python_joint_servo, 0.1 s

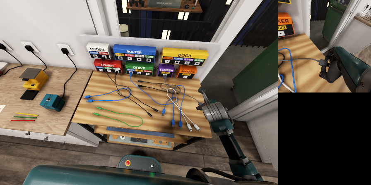R joints -11 39 -3 118 4 -76 88, 452 -336 46, 28 17 -94, 49 -87 -1, 9, tips 18 30 106, 18 63 108, 7 45 62, -10 43 56, -22 42 51. Torso joints 757. Base. Head 6 57. Camera 121 2 665, 54 6 -84, 10 -100 0
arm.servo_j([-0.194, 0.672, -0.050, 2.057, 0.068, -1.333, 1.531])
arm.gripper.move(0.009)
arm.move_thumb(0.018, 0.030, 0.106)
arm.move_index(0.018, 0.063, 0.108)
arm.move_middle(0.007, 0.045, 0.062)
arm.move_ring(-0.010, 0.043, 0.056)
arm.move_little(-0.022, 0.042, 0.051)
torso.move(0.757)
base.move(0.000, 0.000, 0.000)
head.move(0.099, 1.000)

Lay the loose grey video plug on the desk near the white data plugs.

arm.servo_j([-0.206, 0.595, -0.054, 2.080, -0.046, -1.444, 1.625])
arm.gripper.move(0.000)
arm.move_thumb(0.018, 0.039, 0.102)
arm.move_index(0.019, 0.052, 0.103)
arm.move_middle(0.007, 0.045, 0.063)
arm.move_little(-0.021, 0.041, 0.051)
